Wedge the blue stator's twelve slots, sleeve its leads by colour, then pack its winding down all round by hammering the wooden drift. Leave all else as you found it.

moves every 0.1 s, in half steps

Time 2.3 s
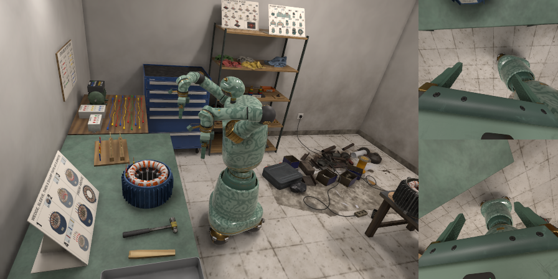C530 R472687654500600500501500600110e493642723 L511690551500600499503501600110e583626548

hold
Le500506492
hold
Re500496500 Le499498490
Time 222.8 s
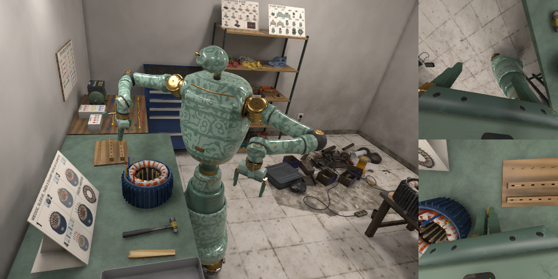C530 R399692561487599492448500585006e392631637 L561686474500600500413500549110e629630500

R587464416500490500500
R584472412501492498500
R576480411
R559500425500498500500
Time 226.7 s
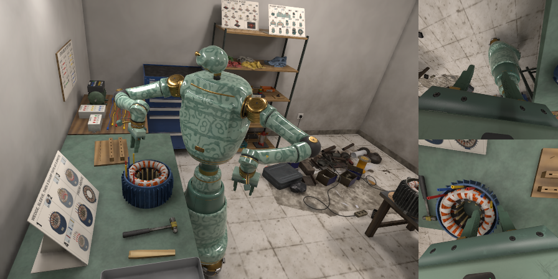C530 R425685533487599490441500581040e391643598 L557695482507596527403500526060e621636493

R581432463504470495500 L482538536534470491500
R596458455504460495500 L489522521519484495500
R605478450506454496500e540496398
R609488449507452494500e554508397 L500500500
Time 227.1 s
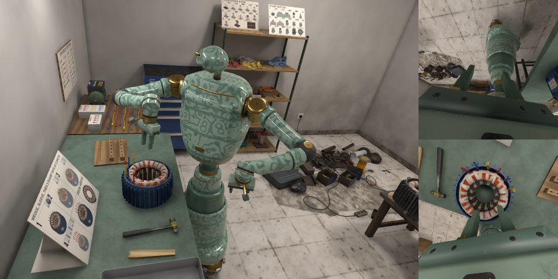C530 R444674524492599491421499562040e397637577 L555700487506590544401501512060e617640491

R611492450507452494500e563508401
R609492449506452496500e571506407
R608492451506452496500e579506412
R608492451506452496500e587508420
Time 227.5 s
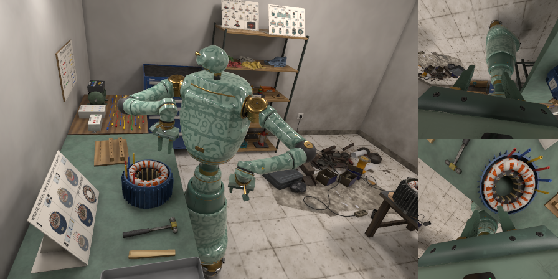C530 R468673513498600495405499530040e412638557 L555700487506590543401500513060e617640491

R608494451506454496500e595506426
R607494449505458498500e601502433
R604494451503466499500e597488442
R587494459501478498500
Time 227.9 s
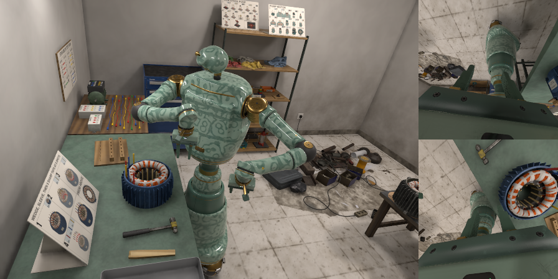C530 R491671503500600500400500500040e433636542 L555700487506590543401500513060e617640491

R564494469500490500500
R533496484498496499500
L499498502
R498500499
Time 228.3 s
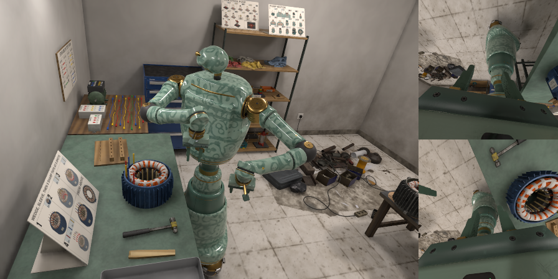C530 R500670499499600500400499494040e442635538 L555700487506590543401500513060e617640491

hold
hold
B500503497
B501507491
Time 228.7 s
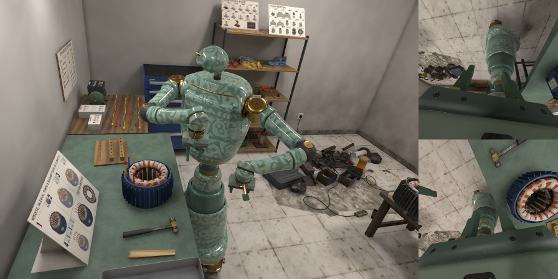C530 R500670499500600500400500495040e442635538 L555700487506590543401500513060e617640491

B502512484
B503517477
B504523470
B505527464
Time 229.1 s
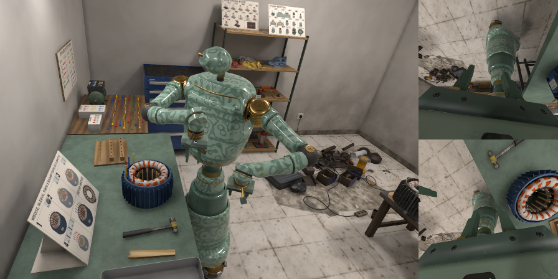C530 R499670496500600500400500502040e444635539 L553700481509590543402500519060e616640481

B506532458
B507536452
B508540447
B509543443
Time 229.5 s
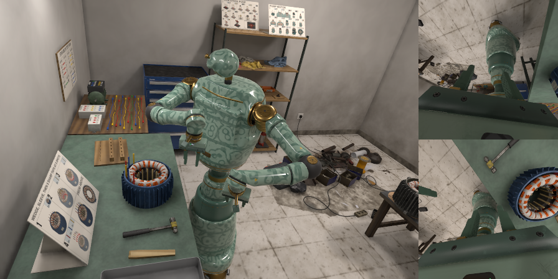C530 R498670490500600500401500515040e449635541 L549700467515590541406500533060e611640459

B509547438
B510549434
B511552431
B512554428
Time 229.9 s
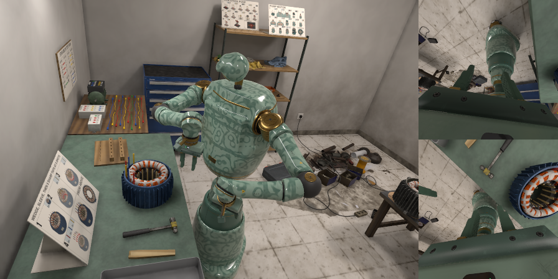C530 R495670484500600500405500532040e456635542 L541700453521590538412500548060e599640430

B512556426
B512557424
B512558423
B513558423
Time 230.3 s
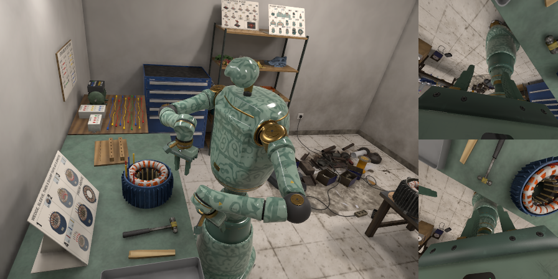C530 R488670475500600500416500555040e464635541 L526700433530590532427500569060e579640400

B513558423
B513557423
B512556425
B512555427
